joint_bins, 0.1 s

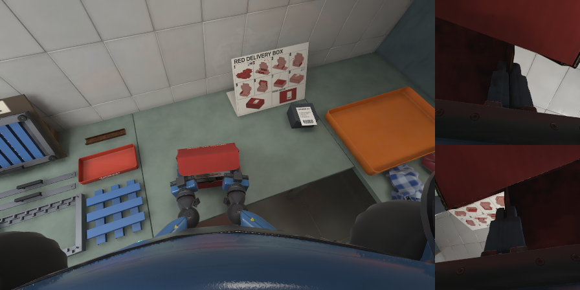R joints -44 -23 99 -81 -47 104, 429 -102 117, 96 -8 -28, 13 98 17, 2. L joints -44 -23 96 -88 -51 111, 431 118 122, 97 15 -21, -18 97 -16, 6. Torso joints 780. Base. Head -5 61. Camera 93 -5 888, 49 -4 -87, -8 -100 0

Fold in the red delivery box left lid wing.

128 128 128 128 128 128 2 128 128 128 128 128 128 60 128 128 128 128 128 128
